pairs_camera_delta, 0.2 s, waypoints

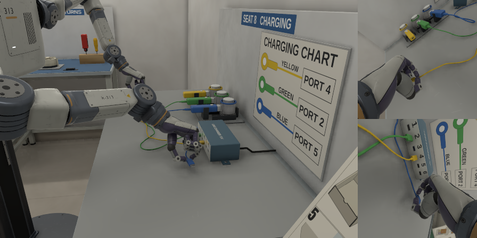R 32 120 796, 26 96 -10, 88 -19 43, 5, tips 19 32 106, 18 58 109, 7 45 62, -10 43 55, -22 42 50. L -197 -120 1356, 7 97 24, -100 6 3, 0, tips 18 -37 106, 19 -51 108, 6 -43 71, -10 -40 63, -22 -39 57. Base. Camera 435, -1 -93 -38

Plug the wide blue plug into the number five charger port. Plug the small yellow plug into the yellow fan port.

R: position x=-2 y=-11 z=+5 rotation rx=-0.1 ry=-11.1 rz=-4.5 grip=-5 thumb thumb_x=-1 thumb_y=+5 thumb_z=-3 index index_x=+2 index_y=-10 index_z=-6 middle middle_x=+0 middle_y=-1 middle_z=+0 ring ring_x=+0 ring_y=+0 ring_z=+0 little little_x=+0 little_y=+0 little_z=+0 | L: position x=+20 y=-6 z=-13 rotation rx=-1.4 ry=+12.5 rz=+5.1 grip=+1 thumb thumb_x=+1 thumb_y=-3 thumb_z=-1 index index_x=+1 index_y=+4 index_z=-2 middle middle_x=+0 middle_y=+0 middle_z=+0 ring ring_x=+0 ring_y=+0 ring_z=+0 little little_x=+0 little_y=+0 little_z=+0 | base forward=+0 left=+0 turn_left=+0.0
